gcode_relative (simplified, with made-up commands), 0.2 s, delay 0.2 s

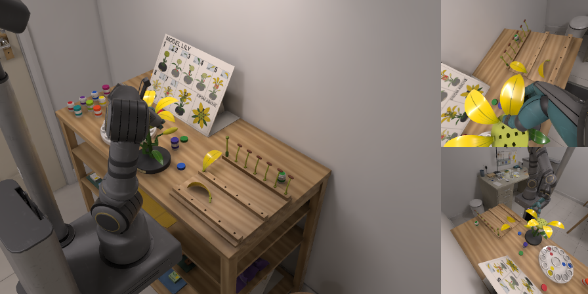R 387 273 235, 57 66 -49, 21 -69 -69, 17, tips 13 25 105, 18 54 104, 3 55 104. Base. Camera -238 -669 1022, 54 55 -64, 71 -70 0

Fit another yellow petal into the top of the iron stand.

G91 G1 X-19.1 Y-4.8 Z0.6 A0.0 B0.0 C0.0 S17.8
